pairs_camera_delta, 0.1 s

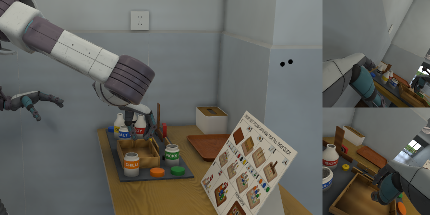R -83 110 1863, 6 96 27, 98 -11 18, 21, tips 22 37 153, 34 79 154, 9 79 155. L -490 10 2050, 84 48 -26, -50 47 -73, 119, tips 21 14 152, 30 -130 154, 6 -130 154. Base. Camera 672, 2 -97 -25

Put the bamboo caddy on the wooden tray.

R: position x=-51 y=+3 z=-25 rotation rx=-0.5 ry=-0.3 rz=+1.4 grip=+1 thumb thumb_x=+0 thumb_y=+0 thumb_z=+0 middle middle_x=+0 middle_y=+0 middle_z=+0 | L: position x=+0 y=+0 z=+0 index index_x=+0 index_y=+0 index_z=+0 middle middle_x=+0 middle_y=+0 middle_z=+0 | base forward=+0 left=+0 turn_left=+0.0
